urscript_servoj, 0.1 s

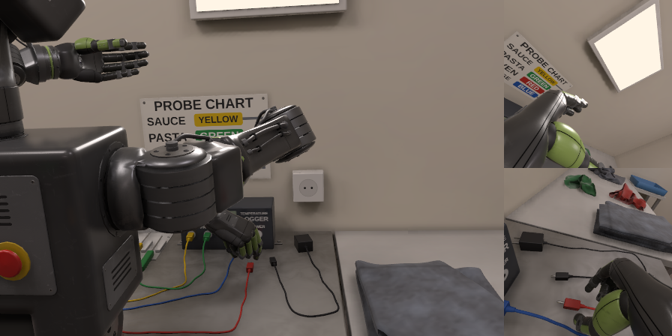R joints 95 27 -120 97 -111 98 3, 499 -238 851, 34 -8 -94, -23 -97 1, 22, tips 15 21 124, 15 73 126, 7 44 74, -10 40 66, -22 39 59. L joints 75 14 -32 133 43 -79 138, 365 -64 1338, 5 -99 9, -100 -4 9, 96, tips 15 12 123, 21 -106 124, 4 -106 125, -13 -107 122, -28 -104 102. Torso joints 396. Base. Camera -532 -387 1325, 96 11 -25, 10 -99 -5
servoj([1.6525, 0.4786, -2.0986, 1.7015, -1.9323, 1.7098, 0.0469]) # right
rq_move(197) # right
set_thumb([0.015, 0.021, 0.124]) # right
set_index([0.015, 0.073, 0.126]) # right
set_middle([0.007, 0.044, 0.074]) # right
set_ring([-0.010, 0.040, 0.066]) # right
set_little([-0.022, 0.039, 0.059]) # right
servoj([1.3082, 0.2497, -0.5555, 2.3274, 0.7445, -1.3849, 2.4148]) # left
rq_move(0) # left
set_thumb([0.015, 0.012, 0.123]) # left
set_index([0.021, -0.106, 0.124]) # left
set_middle([0.004, -0.106, 0.125]) # left
set_ring([-0.013, -0.107, 0.122]) # left
set_little([-0.028, -0.104, 0.102]) # left
set_torso([0.396])
set_base([0.000, 0.000, 0.0000])

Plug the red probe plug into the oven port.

servoj([1.6506, 0.4848, -2.1100, 1.7190, -1.9668, 1.6946, 0.0574]) # right
rq_move(202) # right
set_thumb([0.015, 0.023, 0.124]) # right
set_index([0.015, 0.070, 0.125]) # right
set_base([0.000, 0.000, 0.0001])
